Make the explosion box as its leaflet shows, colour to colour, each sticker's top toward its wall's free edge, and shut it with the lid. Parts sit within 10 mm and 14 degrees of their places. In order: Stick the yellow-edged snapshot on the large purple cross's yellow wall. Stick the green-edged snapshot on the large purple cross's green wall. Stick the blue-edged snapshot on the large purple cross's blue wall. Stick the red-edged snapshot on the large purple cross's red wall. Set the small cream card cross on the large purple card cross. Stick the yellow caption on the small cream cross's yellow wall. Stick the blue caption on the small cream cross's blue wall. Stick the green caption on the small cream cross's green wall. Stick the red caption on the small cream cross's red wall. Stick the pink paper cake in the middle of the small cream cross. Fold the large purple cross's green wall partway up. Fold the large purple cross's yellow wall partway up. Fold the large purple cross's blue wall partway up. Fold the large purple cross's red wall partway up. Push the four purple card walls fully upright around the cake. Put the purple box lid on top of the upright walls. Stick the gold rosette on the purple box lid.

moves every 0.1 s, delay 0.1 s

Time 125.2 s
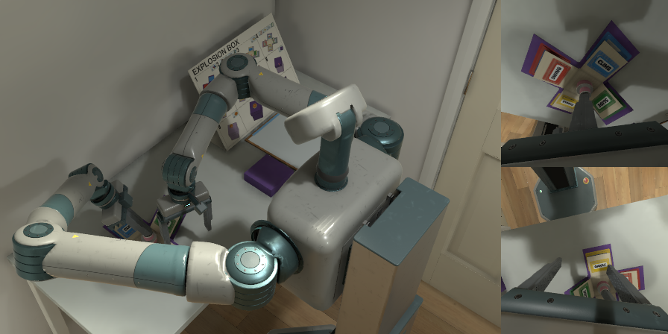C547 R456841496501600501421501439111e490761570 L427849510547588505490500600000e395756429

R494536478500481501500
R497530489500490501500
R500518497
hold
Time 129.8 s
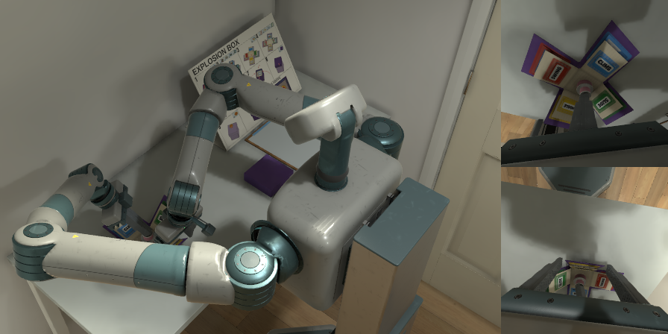C547 R447843494480597516437500422108e484757561 L427849510547588505490500600000e395756429

R504482498500499500500 L501494499
R502476501500495501500 L497486499
R499477505500489502460 L491477499500501501500
R492484514500482504460 L482470503502504504500
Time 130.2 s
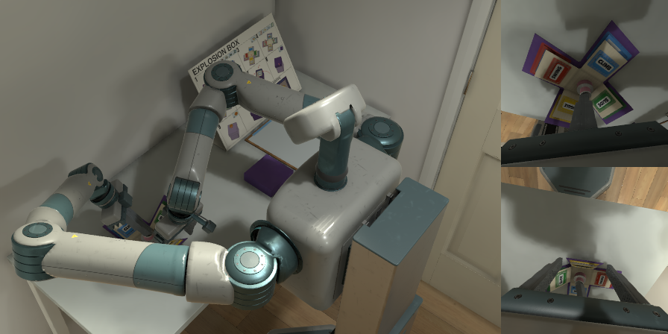C547 R447837494478596515441499419106e485753563 L426846510547588505490500600000e395754428

R486491520500475506460 L474468509504509507540
R480496527500469508460 L469476519506518513540e504481520
R477498531501466510460e531495541 L467488527508525518540e506483532
R477499532503465511464 L466497534508531522540
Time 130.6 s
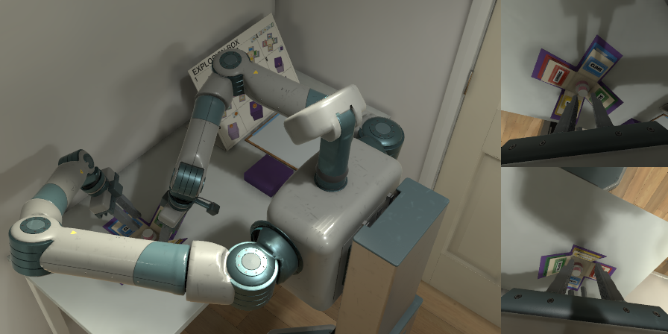C547 R442835500469595508466496406026e493750574 L418838514539592504503495600054e396748432

R477501530504467512500 L464501537507534523540
R474510523504473511500 L464504536505535523530
R472521517503479509500 L466509533503534522500
R472531509502488505500 L473524527502527518500
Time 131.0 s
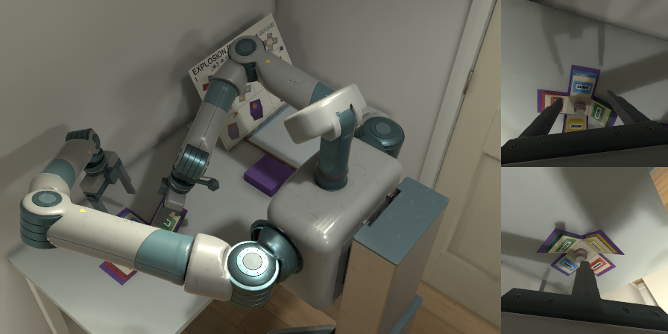C547 R432838511455589497505499400000e501752583 L404839527512599500548494588110e399745446

R475534503 L481537520501520513500
R483530499 L490540511501511508500
R491522498 L496533504
R498512499 L500519500
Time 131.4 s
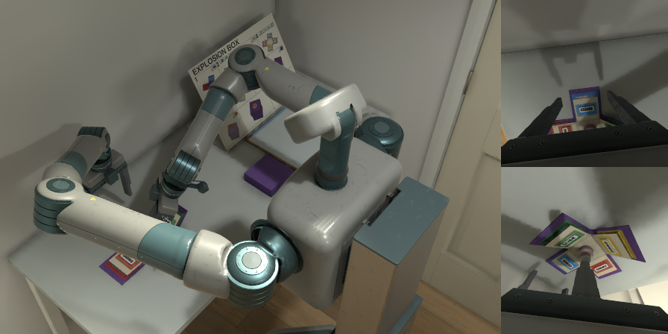C547 R425849511454589495510499400000e499760581 L399851533501600500563500578110e401751453

L501508500500500501500
L501502500
hold
hold
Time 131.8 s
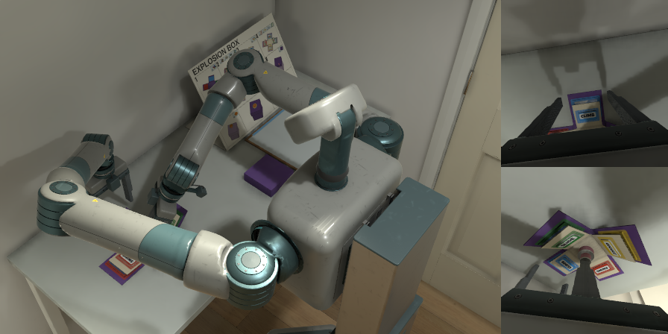C547 R425849511453588495510500400000e499760581 L399853533500600500563500577110e401753454

hold
L501509500
L500518501
L500523501
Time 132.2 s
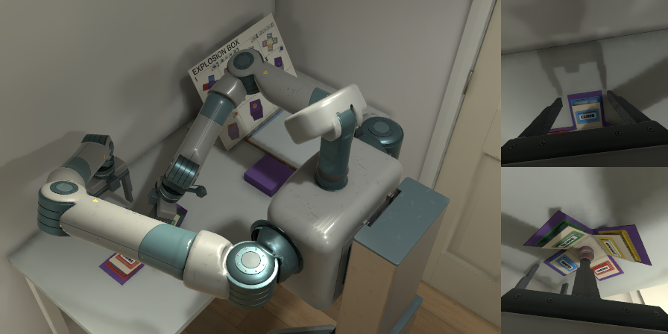C547 R425849511453588495510500400000e499761581 L399856533500600500563500578110e401755455

L500520501
L501512500501500501500
L501506500
hold
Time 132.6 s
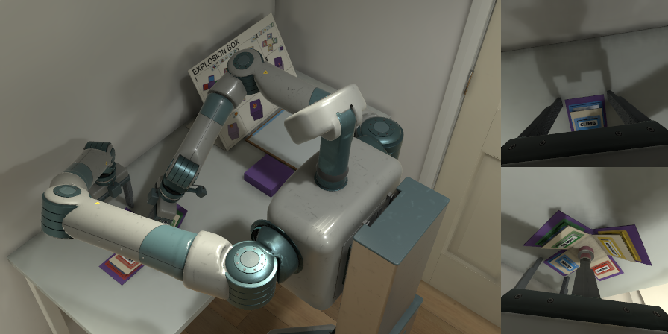C547 R425849511453588495510500400000e499760581 L398861533500600500563500578110e402758455

L501501499500500500482
hold
hold
hold
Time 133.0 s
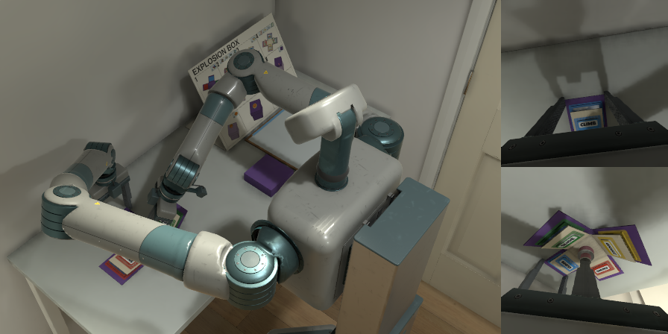C547 R425849511453588495510500400000e499761581 L398861533500600500563500578095e402758455

L501500499
L502492499
L503482498
L506470496e499480496
L510463492499500499500
L517459487496500496500
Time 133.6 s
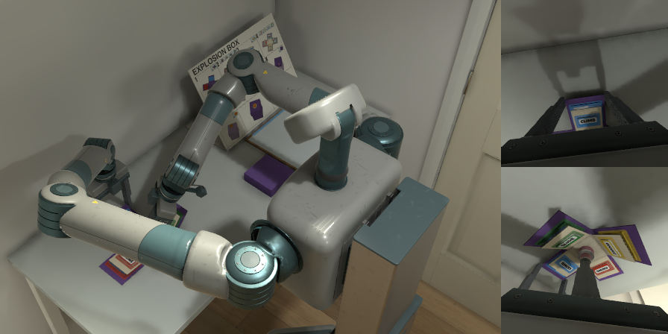C547 R425849511453588495510500400000e499760582 L399853532499600501563500578096e401752453

L524460481493500491500
L531465475488500485500
R502504500 L537471471485500481500
L540481469484500480500
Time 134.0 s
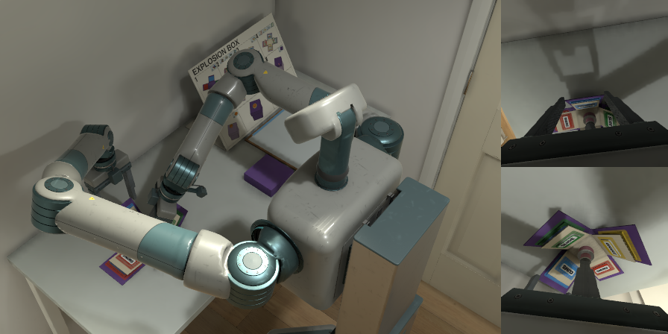C547 R425849511453588495510500400000e499760581 L410839524515598488563500578096e401746451

L540489468484500481500
L537498471487500484500
L531504476489500487500
L520506484
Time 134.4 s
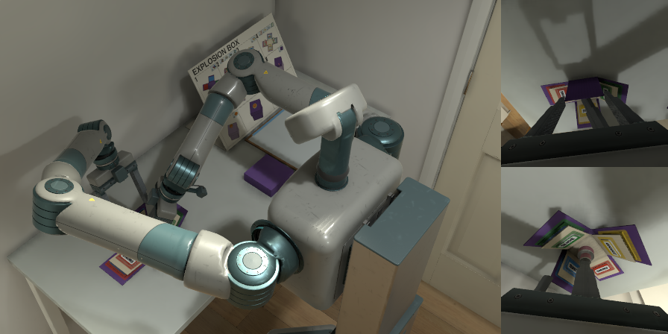C547 R425849511453588495510500400000e499761581 L420837515531592475563500578096e401749451

L508505494
L488502510503500503500
L471501524507500508500e504497510
L459506534510500512500e506496515
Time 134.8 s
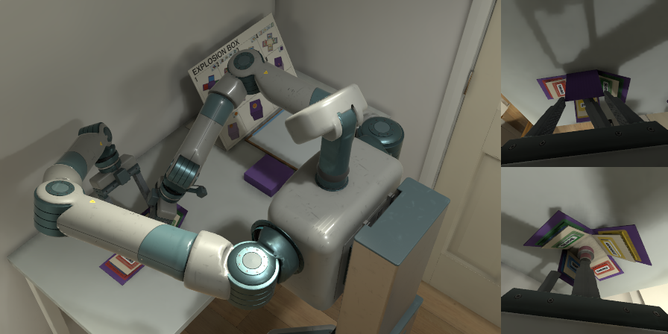C547 R425849511453588495510500400000e499761581 L419837517531592475563500577096e401749452

L458513534510500513500e506501517
L466517528
L477515519504500506500
L487510511
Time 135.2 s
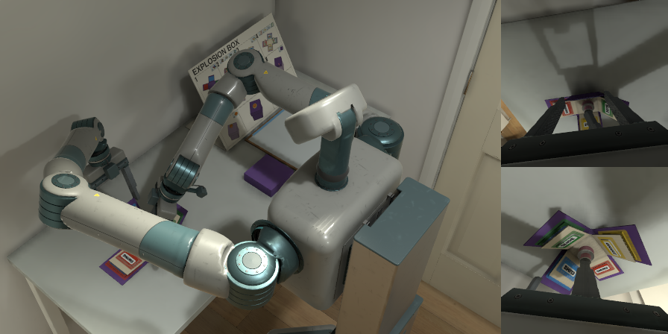C547 R425849511453588495510500400000e499761581 L407842526522596483563500578096e403750457

L494504505501500502512
L498500502501500501500
hold
hold
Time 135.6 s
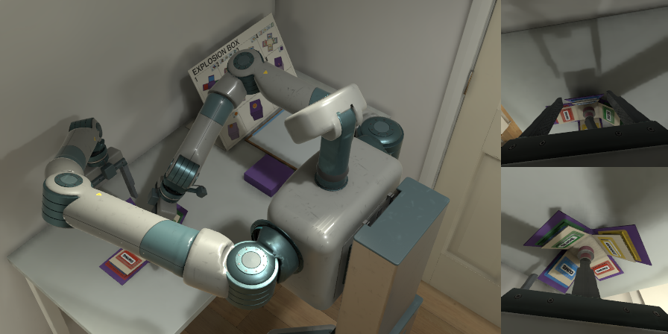C547 R425849511453588495510500400000e499761581 L405843528520597484563500578108e403751458

hold
hold
L499490501
L496481502501501500503
L492476497503507501500
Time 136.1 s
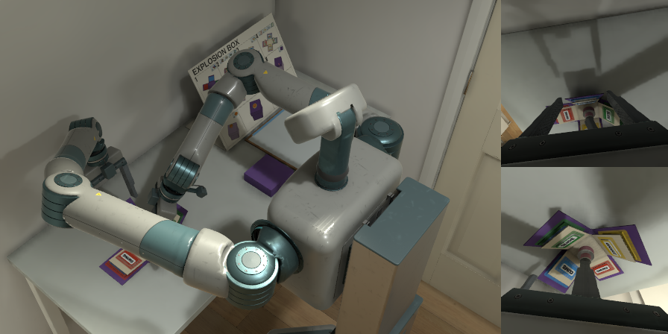C547 R425849511453588495510500400000e499760582 L404841528520597484563500577111e403750458

L488479489506514502500
L483486478509524503500
L480494469511531505500
L479499462512538506500
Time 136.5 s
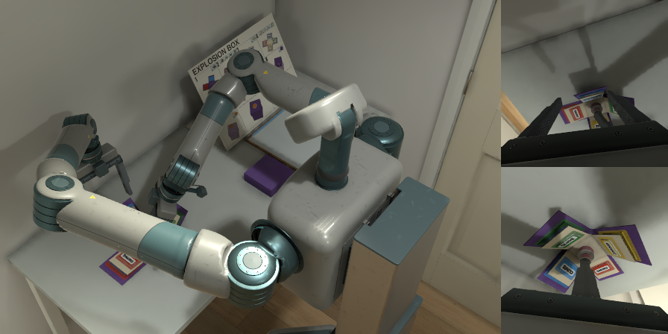C547 R425849511453588495510499400000e499761582 L399835522514598489580496560111e400746448

L480501458512541507500
L485502456510544506500
L493504454508544505500e492500443
L504507454505545504500
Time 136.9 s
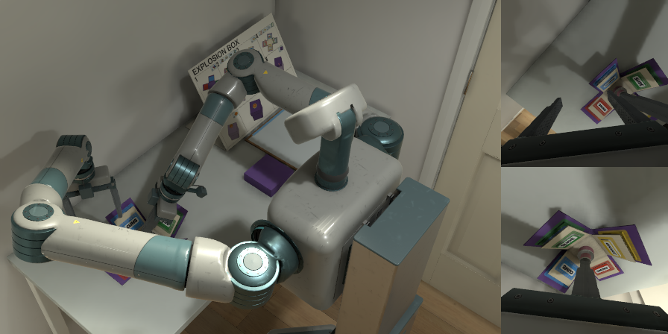C547 R425849511453588495510500400000e499760582 L393836508503600498599498514111e395745427

L514509453503545502500
L522510453501545501500
L525513454500543500500
L524524460500538500500
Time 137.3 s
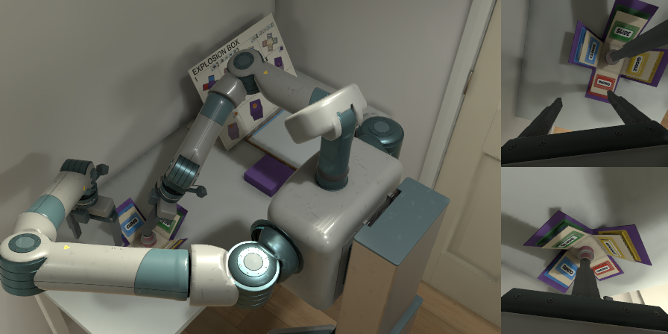C547 R425849511453588495510500400000e499760582 L399840492500600501592501461111e395747410

L520534468499530499500e500516478
L513536480499519499500e500517492
L508530491e499513501
L503518497500503500500
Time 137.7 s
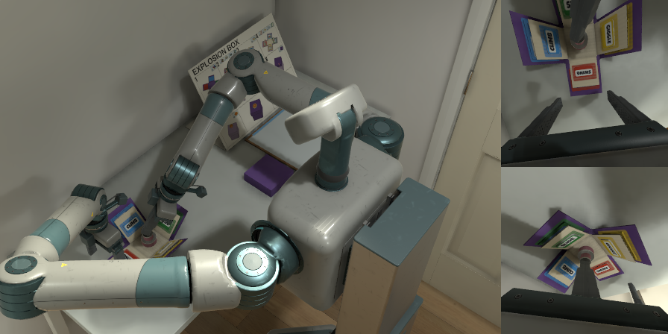C547 R425849511453588495510500400000e499761582 L404851483500600500578500437111e395752405

hold
hold
hold
hold
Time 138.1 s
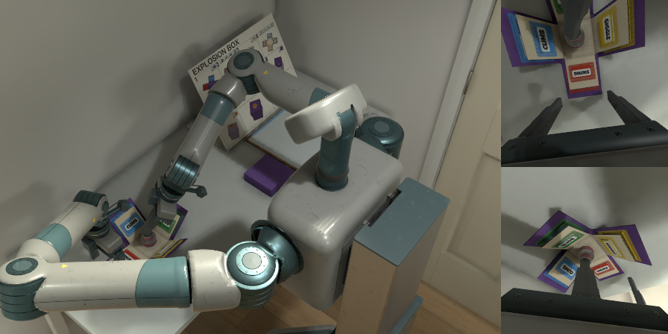C547 R425849511453588495510500400000e499760582 L404853483500600500578500437111e395753405

hold
L501499501
hold
L501499502
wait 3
L501510500
L501519499499501500500
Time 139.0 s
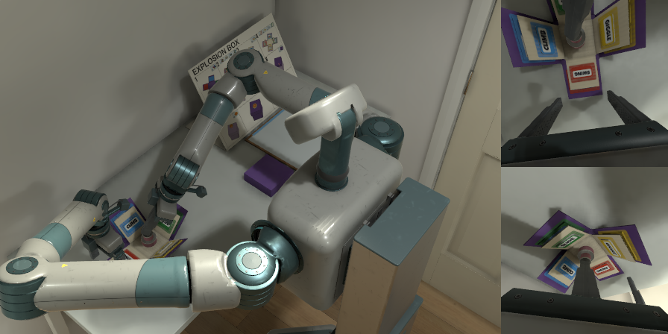C547 R425849511453588495510500400000e499760582 L404853483500600500578500437111e395753405

L501524499
L501520499
L500512500
hold
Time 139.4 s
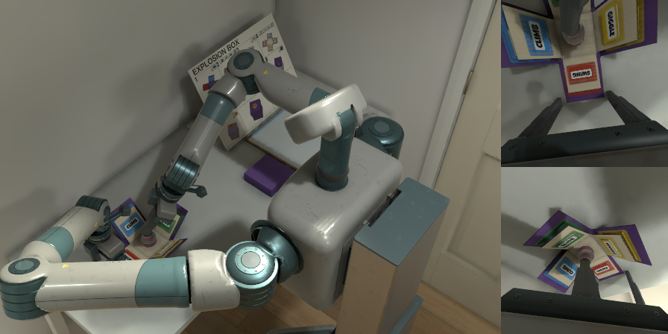C547 R425849511453588495510500400000e499760582 L404861483500600499577499436111e394757407

hold
L501502500500500500482
hold
hold
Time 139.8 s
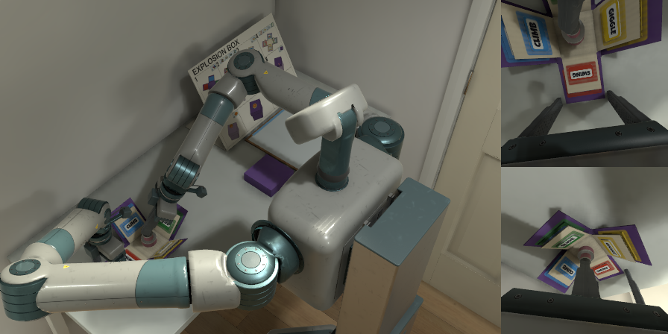C547 R425849511453588495510500400000e499761582 L404861483500600500577500436095e394757407

hold
L501500500
L502493500500500500497
L503482501
L505470505
L509462509e500479502
